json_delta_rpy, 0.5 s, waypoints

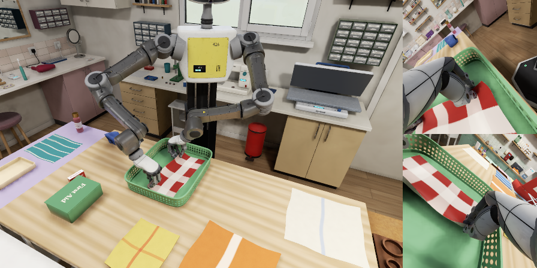R 600 -306 891, 0 0 -100, 52 85 0, 0, tips 16 33 133, 23 48 133, 8 49 134, -11 52 132. L 413 -192 891, 0 1 -100, 52 85 1, 0, tips 16 -34 133, 24 -48 134, 8 -50 135, -11 -51 132. Base. Camera 1380 -205 1658, -83 12 -55, 13 99 2

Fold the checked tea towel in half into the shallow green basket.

{"right": {"position": {"x": -5.3, "y": -8.8, "z": 1.9}, "rotation": {"roll": -0.2, "pitch": 0.1, "yaw": 0.0}, "grip": 0.20, "thumb": {"thumb_x": 0.3, "thumb_y": 0.6, "thumb_z": 0.9}, "index": {"index_x": 1.4, "index_y": 23.5, "index_z": 2.6}, "middle": {"middle_x": -1.7, "middle_y": 21.5, "middle_z": 1.2}, "ring": {"ring_x": 0.0, "ring_y": 16.4, "ring_z": -0.6}}, "left": {"position": {"x": -5.1, "y": -9.7, "z": 1.6}, "rotation": {"roll": -0.2, "pitch": -0.2, "yaw": 0.1}, "grip": 0.20, "thumb": {"thumb_x": -0.6, "thumb_y": 0.7, "thumb_z": 0.8}, "index": {"index_x": 0.3, "index_y": -23.1, "index_z": 1.3}, "middle": {"middle_x": -2.6, "middle_y": -20.8, "middle_z": -0.4}, "ring": {"ring_x": 0.0, "ring_y": -17.0, "ring_z": -0.5}}, "base": {"forward": 0.0, "left": -0.1, "turn_left": 0.0}}
